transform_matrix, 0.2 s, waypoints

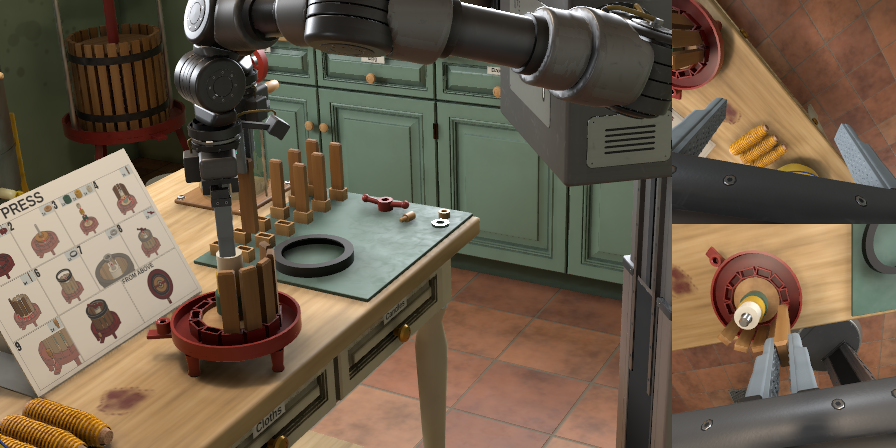R 558 -162 313, 0 0 -100, -59 -81 0, 11. L 594 151 331, 0 0 -100, 0 100 0, 110. Base. Camera 573 1552 916, -8 -92 -39, -99 12 -6
right matrix: 0.808 -0.589 0.000 0.558 -0.589 -0.808 -0.003 -0.162 0.002 0.003 -1.000 0.313; gripper: 0.011
left matrix: -1.000 0.000 0.000 0.594 0.000 1.000 0.000 0.151 0.000 0.000 -1.000 0.331; gripper: 0.110
base: 0.000 0.000 0.000

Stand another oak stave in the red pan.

right matrix: 0.808 -0.589 0.000 0.559 -0.589 -0.808 -0.004 -0.162 0.002 0.003 -1.000 0.308; gripper: 0.000
left matrix: -1.000 0.000 0.000 0.594 0.000 1.000 0.000 0.152 0.000 0.000 -1.000 0.331
